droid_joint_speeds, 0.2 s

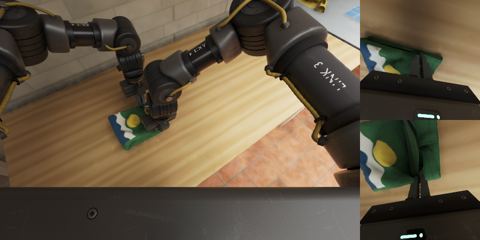R joints 94 -13 -121 99 -50 -13 -13, 422 88 35, 15 18 -97, 54 -84 -7, 4. L joints 89 16 -112 81 -70 9 8, 538 164 35, -12 0 -99, 54 -84 -7, 5. Torso joints 742. Base. Head 0 60. Camera 117 0 621, 50 0 -87, 0 -100 0

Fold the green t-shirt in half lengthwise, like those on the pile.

[0.00, -0.09, 0.01, -0.09, 0.00, 0.05, -0.10, 0.96, -0.01, 0.15, 0.03, 0.08, 0.00, 0.00, 0.05, 0.96, 0.000, 0.000, 0.000, -0.05, 0.00, 0.00]
